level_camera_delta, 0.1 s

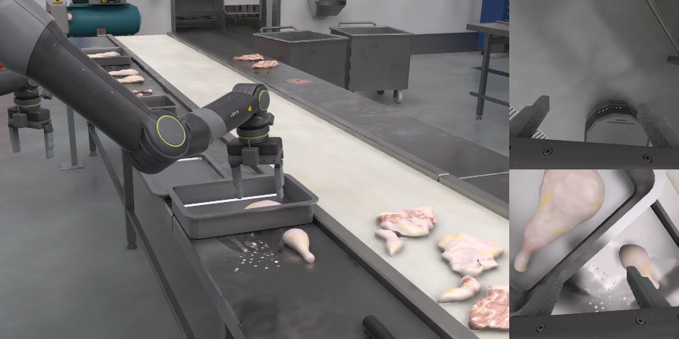R 15 501 1312, 11 99 0, 95 -10 -29, 80. L -612 533 1713, 0 100 0, 91 0 -42, 110. Camera 1455, 0 32 95, 100 -1 0

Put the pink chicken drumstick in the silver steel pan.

R523499487499482497500 L500500500500500500500
